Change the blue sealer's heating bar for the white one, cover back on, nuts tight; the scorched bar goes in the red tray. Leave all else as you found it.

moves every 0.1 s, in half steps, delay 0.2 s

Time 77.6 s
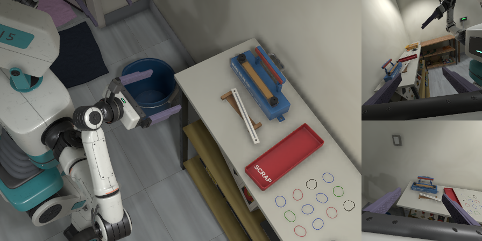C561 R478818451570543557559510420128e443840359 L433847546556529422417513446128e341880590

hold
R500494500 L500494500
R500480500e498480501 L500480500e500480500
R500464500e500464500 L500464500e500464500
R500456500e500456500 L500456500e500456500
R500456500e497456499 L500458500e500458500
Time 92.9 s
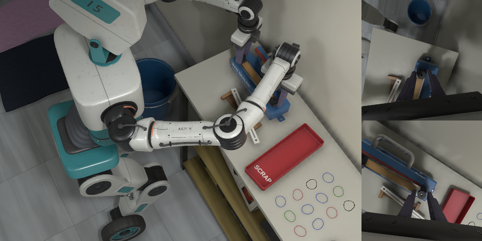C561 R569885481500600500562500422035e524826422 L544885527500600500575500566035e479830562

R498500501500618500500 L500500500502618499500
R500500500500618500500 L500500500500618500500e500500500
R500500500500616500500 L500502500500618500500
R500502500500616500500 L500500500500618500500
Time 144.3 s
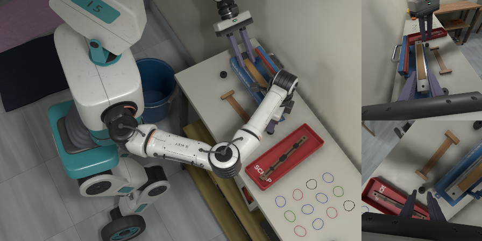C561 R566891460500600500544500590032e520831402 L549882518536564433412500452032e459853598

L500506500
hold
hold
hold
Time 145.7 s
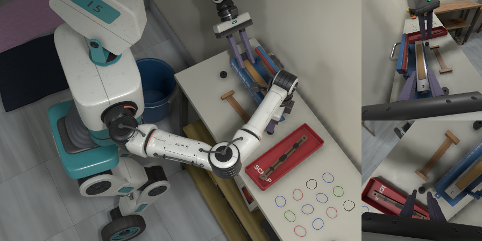C561 R566891460500600500544500590032e520831402 L549884518537564433412500452032e459854598

L499514498
L500512500
hold
L498502501
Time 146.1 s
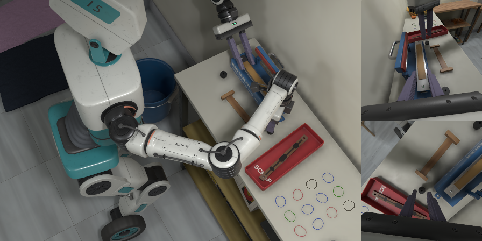C561 R566891460500600500544500590032e520831402 L549887518537564433412500452032e459856598

hold
hold
L500502500500500500500
hold
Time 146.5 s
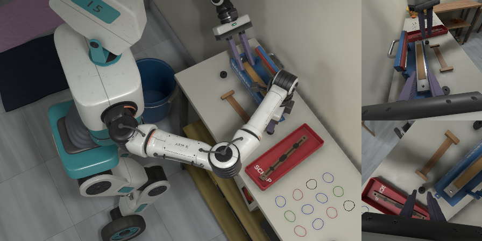C561 R566891460500600500544500590032e520831402 L549887518537564433412500452032e459856598

R500500500500500500510 L500502500500500500510
hold
hold
hold
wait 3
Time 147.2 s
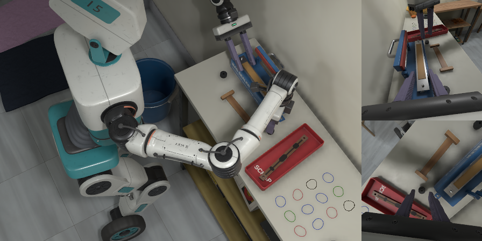C561 R566891460500600500544500590042e520831402 L549887518537564433412500452042e459856598

hold
L498498501
L496490506
L494478513
L489460521
L483448528
L483462522507504502500
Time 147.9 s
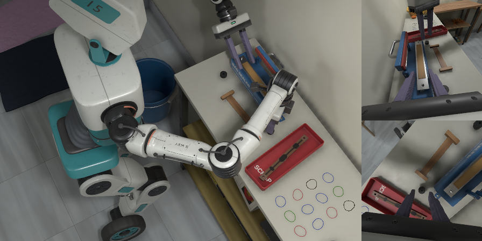C561 R566891460500600500544500590042e520831402 L548885519537564433412500452042e458855599

L481484507517508504500
L474500493536518510500
L461508487555528515500
L454508486567532517500e558412428
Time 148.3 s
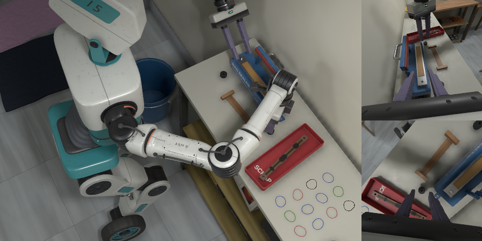C561 R566891460500600500544500590042e520831402 L544877524534568435411501454042e457850601

L450510487569534518500e558412411
L453520490567534519500e550430403
L458530493560530517500
L473542496542520509500
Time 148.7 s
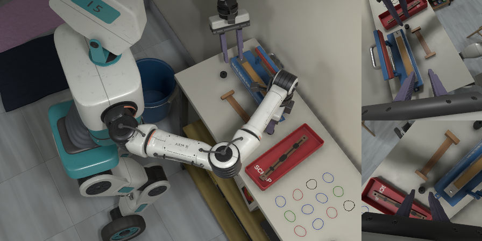C561 R566891460500600500544500590042e520831402 L535879521512594468403505478042e469833587

L487546499523510504500
L494538500508504503500
L500522500
hold
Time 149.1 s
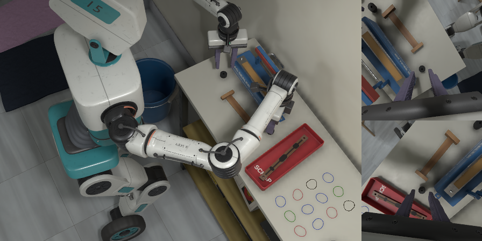C561 R566891460500600500544500590042e520831402 L528888520500600500400500495042e476829572

L500502500
hold
hold
R500504500 L500506500
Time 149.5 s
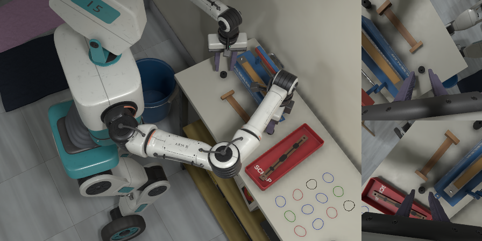C561 R566891460500600500544500590042e520831402 L528890520500600500400500495042e476829573

R500512500 L500514500
R500528500 L501528502
R500542500 L500540500
R500544500 L500544500
R500536500 L500538500
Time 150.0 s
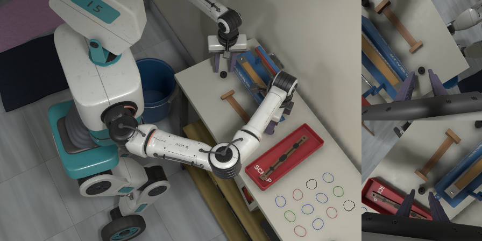C561 R566895460500600500544500590042e520833401 L528895520500600500400500495042e476832573

R501522502 L500522500
R501510502 L500510500
hold
hold
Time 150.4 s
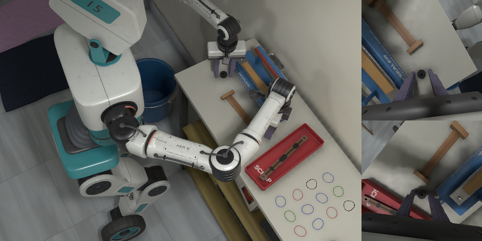C561 R566902460500600500544500590042e521835401 L528901520500600500400500495042e476835574

R500500500
hold
R500500500500500500460 L500500500500500500460
R500500500500500500460 L500500500500500500460
R500500500500500500460 L500500500500500500460
R500500500500500500466
L500500500500500500465
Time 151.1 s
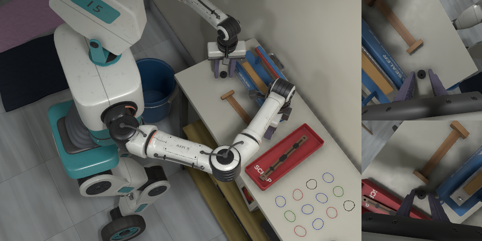C561 R566902460500600500544500590025e521836401 L528902520500600500400500495042e476835574

hold
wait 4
R500498500 L500498500
R500488500 L500488500
R500472500 L500472500
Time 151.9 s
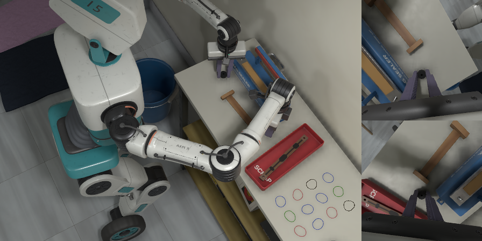C561 R566902460500600500544500590024e521835401 L528902520500600500400500495025e476835574

R500450500500494500500 L500450500500496500500
R500432500500484500500 L500432500500490500500e495458493
R499424498500462500500 L500424500502478499500
R500428500500442500500 L502428499500466500500
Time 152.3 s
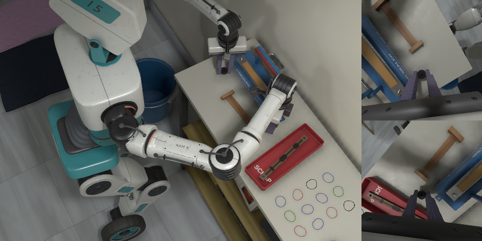C561 R567892461500600500539500592024e520832402 L529891520500600500400500492025e476830573

R502446512498430501500 L508448503500458500500
R502468527498422501500 L521468509500454500500
R508486553498420501500e513486549 L541486518500452500500
R511498573500422500500 L557496525500452500500
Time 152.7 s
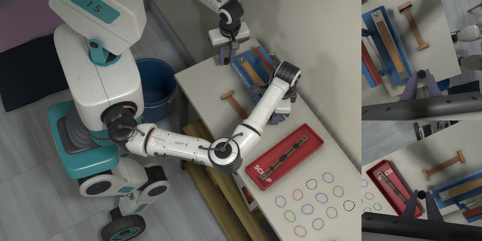C561 R567880462500600500497500600024e520828404 L530880520500600500406500467025e475824571

R513502577500430500500 L560502526500458500500
R511502567499442498500 L552502523500466500500
R505504541501462497500 L533506513501478497500
R501508519502482499500 L515508505501490497500
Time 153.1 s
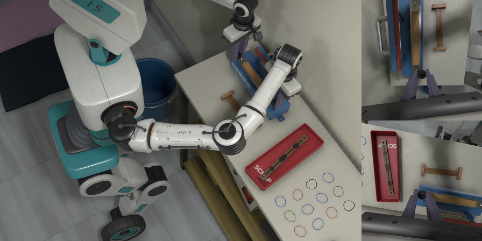C561 R569879477499600499445500583024e524826417 L541879525499600499422499437025e477824564

R500510506 L505508502
R501508502 L501508502
hold
hold
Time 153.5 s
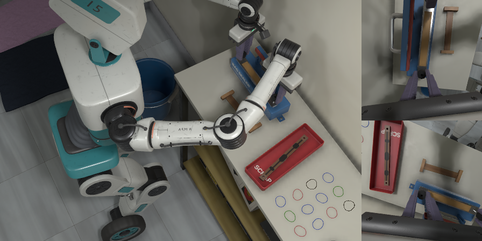C561 R569881481500600500435500576024e524827422 L544881527500600500427500432025e479825561

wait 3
R499502498 L500500500
R499506498 L502506499
R500510500 L502510499
R501512502 L500514500
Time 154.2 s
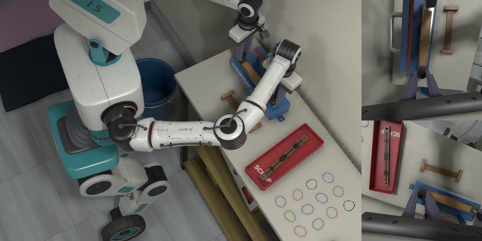C561 R569882481500600500435500576024e524828422 L544881527500600500427500432025e479826561

R500514500 L498514501
R500512500 L498516501
R500508500
hold
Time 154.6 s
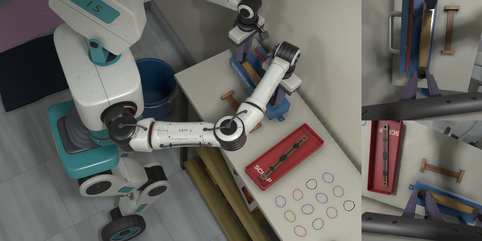C561 R569884481500600500435500576024e525828422 L545882527501600500427501432025e479826562

L498518501
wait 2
L498514501
L498512501
L498504501
R499502498 L498498501
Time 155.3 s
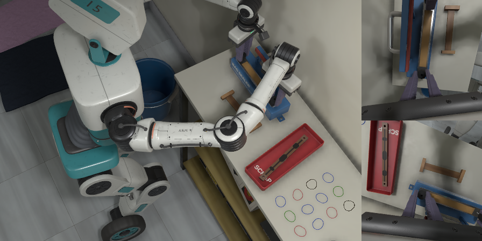C561 R569884481500600500435500576024e525829422 L545882527501600500427501432025e479826562

L500494500
L500490500
hold
hold
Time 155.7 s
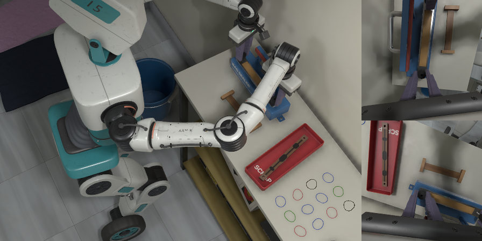C561 R569884481500600500435500576024e525829421 L544882527500600500427500432025e479826561

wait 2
L501502502
L501506502
L500510500
L500512500e499498503
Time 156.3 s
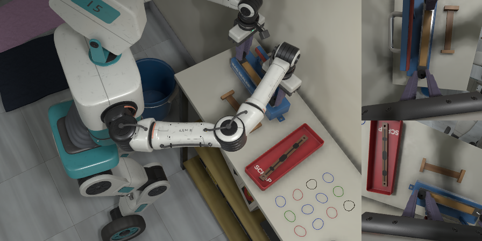C561 R569884481500600500435500576024e525829421 L544882527500600500427500432025e479826562

L500514500
L500510500
L500506500
hold
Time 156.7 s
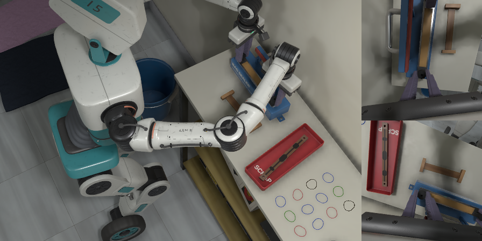C561 R569884481500600500435500576024e525829421 L544884527500600500427500432025e479826562

hold
R499502498498524501500 L500502500500524500500
R500502500500554500500 L500502500500554500500
R500502500500584500500 L500502500500584500500
R500502500501606502500 L500502500500606500500
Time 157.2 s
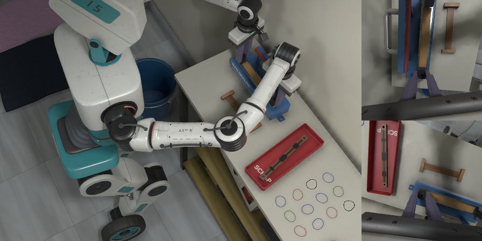C561 R569884481500600500445500584024e525829421 L544884527500600500418500442025e479827562

R498502501501618502500 L500502500500616500500e502504499
R498502501500620500500e498490501 L502502499500618500500
R498502501500620500500 L499502498500618500500
R498502501503620501500 L499502498500618500500
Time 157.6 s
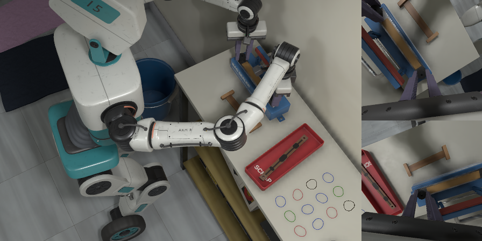C561 R569884481500600500521500598024e524828422 L544884527500600500402500517025e479828562

R499502503502618499500 L499502498500618500500e500500500
R501502502502618499500 L499502498500618500500
R501502502502620499500 L499502498500620500500
R501504502502620499500e497490499 L499502498500620500500
